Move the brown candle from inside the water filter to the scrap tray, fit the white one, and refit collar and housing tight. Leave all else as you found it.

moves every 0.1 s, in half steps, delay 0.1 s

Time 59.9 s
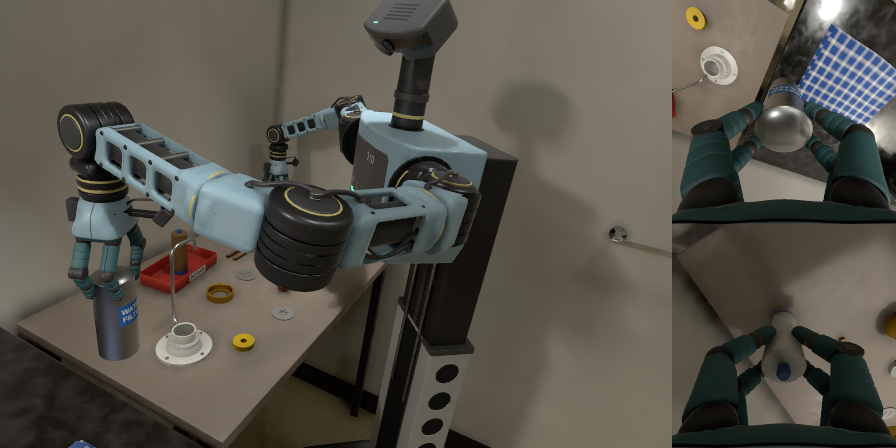C524 R460642622500600500566500425014t520485629i519515630m481515629r481484630e519556584 L430592384500600500501500400038t519527630i519472631m481472630r481527631e499551352

Rt498526485i500460471m500460471r500540470 Li503555459m503554457r503446456
R503488498i500459470m500460470r500541469 Li503555459m503554457r503446456
R503466498501498502500t498527484i500459469m500459469r500542468 Li503555459m503554457r503446456
R498438492501496502500i500458468m500459468 Li503555459m503554457r503446456
R489410476500492500500t498528483i500457466m500458466r500543466 Li503555459m503554457r503446456
R477394458500490500500t498530481i500456463m500456463r500545462 Li503555459m503554457r503446456
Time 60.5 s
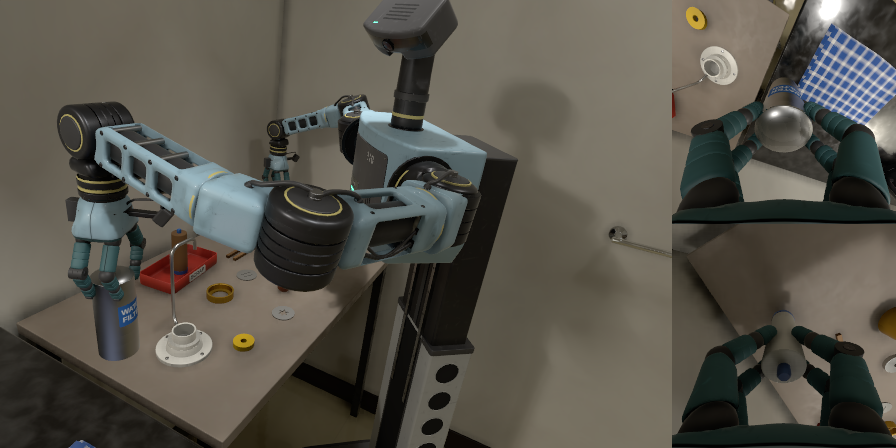C524 R459636621500600500567500426014t520486628i519515629m481515629r481484629e521555584 L430592384500600500501500400038t519527630i519472631m481472630r481527631e499551352

R462394439500490500500t498532478i500453457m500454458r500547457 Li503555459m503554457r503446456
R450404422500490500500 Li503555459m503554457r503446456
R442416411500490500500t498532479 Li503555459m503554457r503446456
R437428402500490500500i500454458 Li503555459m503554457r503446456
R435438394500490500500 Li503555459m503554457r503446456
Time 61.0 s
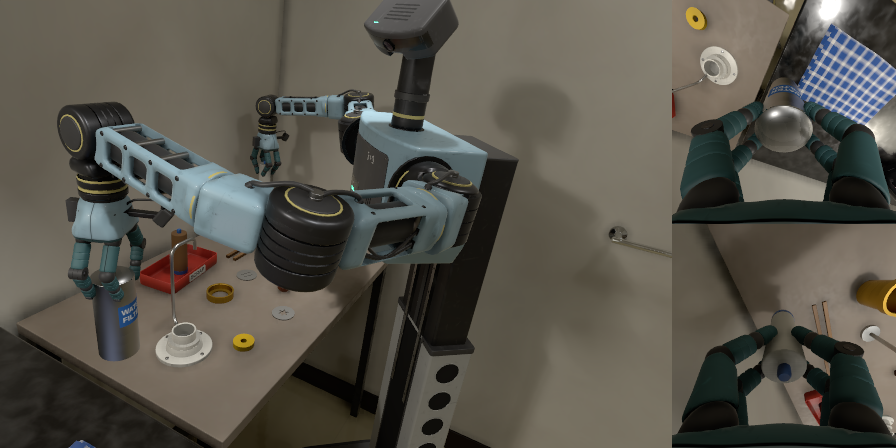C524 R449616607500600501572501431013t520486628i519515629m481515629r481485629e523552583 L430592383500600500501500400038t519527630i519472631m481472630r481527631e499551352

R434446390498488501500 Li503555459m503554456r503446456
R435452387497488499500 Li503555459m503554456r503446456
R436456385497488499500 Li503555459m503554457r503446456
R438460384500490500500 Li503555459m503554457r503446456
R441464382500490500500 Li503555459m503554456r503446456
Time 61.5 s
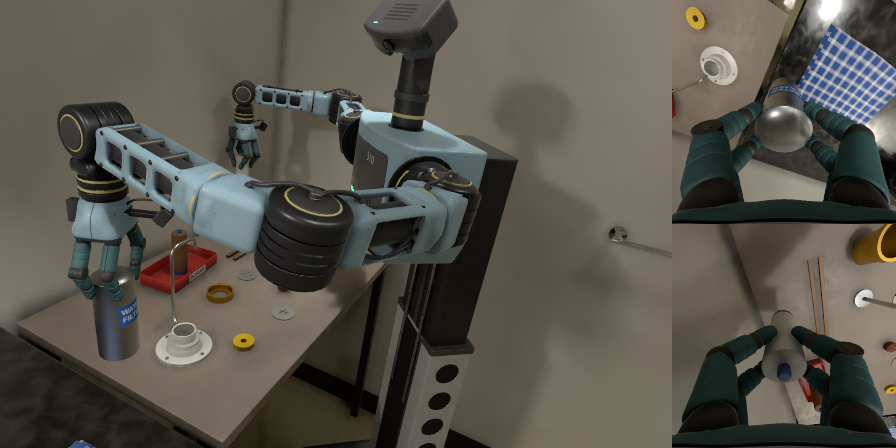C524 R434605585500600500578500437013t520486628i519515629m481515629r481485629e513553583 L430592383500600500501500400038t519527630i519472631m481472630r481527631e499551352

R445466380498490501500 Li503555459m503554456r503446456
R450466377498488501500 Li503555459m503554456r503446456
R453468375498488501500 Li503555459m503554456r503446456
R457468373500490500500 Li503555459m503554456r503446456
R462468370498490501500e418506463 Li503555459m503554456r503446456
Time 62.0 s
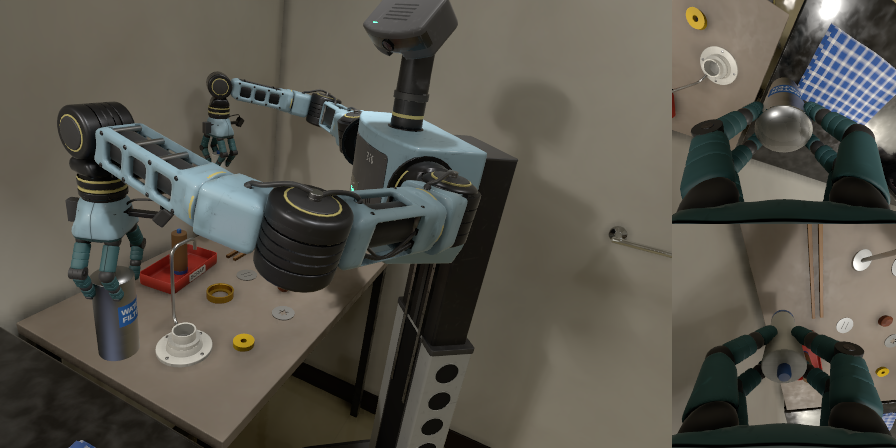C524 R422599559500600500583500444013t520486628i519515629m481515629r481485629e497556579 L430592383500600500501500400038t519527630i519472631m481472630r481527631e499551352

R470468368498490501500e421500457 Li503555459m503554456r503446456e499496503
R479470368498490501500 Li503555459m503554456r503446456
R485470366501488502500 Li503555459m503554456r503446456
R492468365500488500500t498531480i501454458m501454457r501547457 Li503555459m503554456r503446456
R498470364500488500500 Li503555459m503554456r503446456
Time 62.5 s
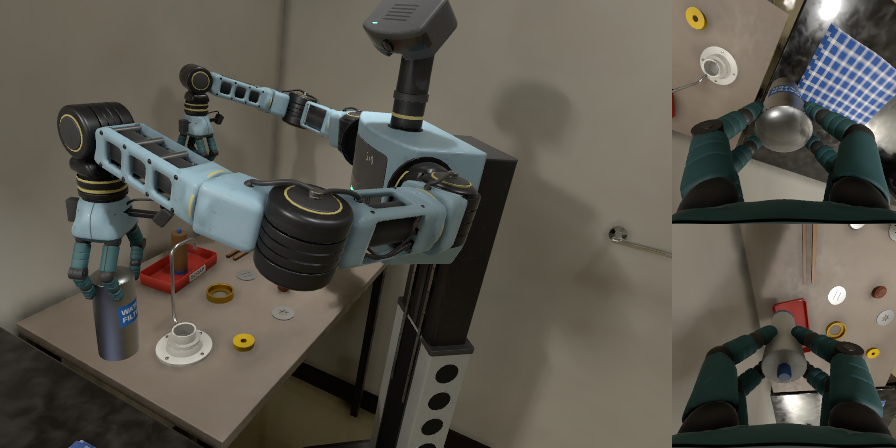C524 R415592528500600501587500451013t520486628i519515629m481515629r481485629e478556568 L430592383500600500501500400038t519527630i519472631m481472630r481527631e499550352

R505470365498490501500 Li503555459m503554456r503446456
R512470365498490501500e440492433 Li503555459m503554456r503446456
R519470366498490501500e442488429 Li503555459m503554456r503446456
R525470367498490501500e451478429 Li503555459m503554456r503446456e495508503
R530470369498488501500i501454458m501454457r501547457e455468427 Li503555459m503554456r503446456
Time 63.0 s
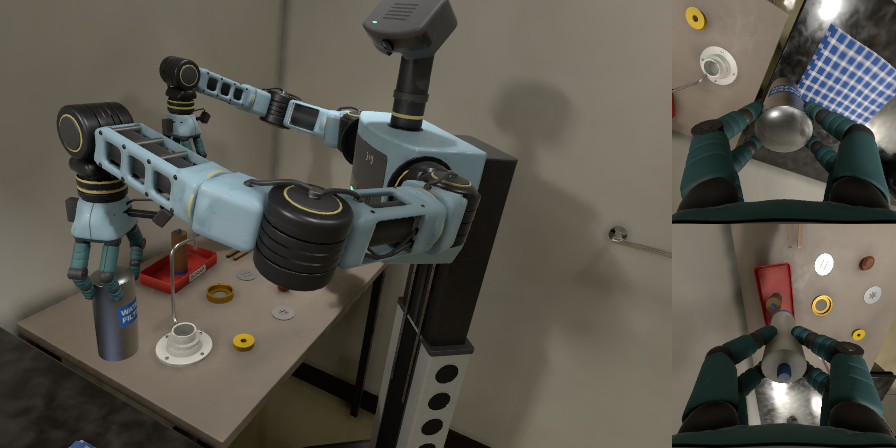C524 R416586500500600501591500458013t520486628i519515629m481515629r481485629e465554555 L430592383500600500501500400038t519527630i519472631m481472630r481527631e499550352

R535472369498488501500i501454457m501454457r501547457e460460424 Li503555459m503554456r503446456
R538470371500490500500e463456417 Li503555459m503554456r503446456
R541472372500490500500i501454458m501454457r501547457e467460411 Li503555459m503554456r503446456
R547472374500490500500i501454458m501454457r501547457e471472411 Li503555459m503554456r503446456
R549478374497488499500i501454458m501454457r501547457e477464405 Li503555459m503554456r503446456
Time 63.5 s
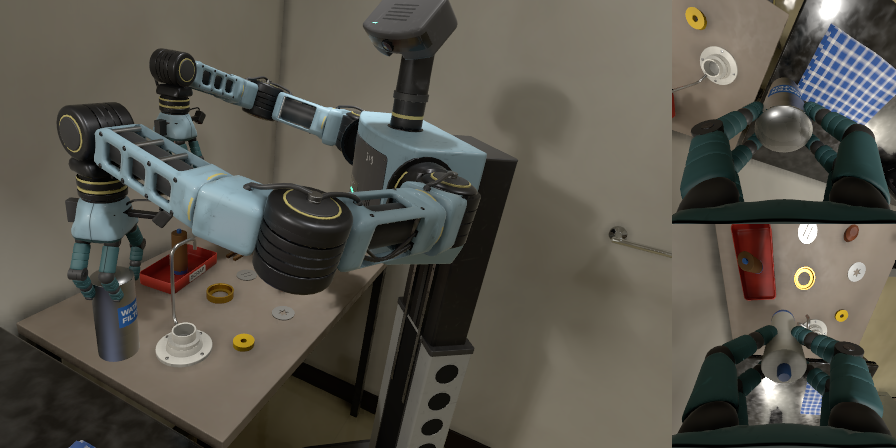C524 R422581475500600501593501464013t520486628i519515629m481514629r481485629e458547541 L430592383500600500501500400038t519527630i519472631m481472630r481527631e499551352

R552490375497490499500i501454458m501454457r501547457e484466406 Li503555459m503554456r503446456
R550512381498490501500i501454458m501454457r501547457 Li503555459m503554456r503446456
R548538389498490501500i501454458m501454457r501547457 Li503555459m503554456r503446456
R544568402498488501500i501454458m501454457r501547457 Li503555459m503554456r503446456
R538594420497488499500i501454458m501454457r501547457 Li503555459m503554456r503446456
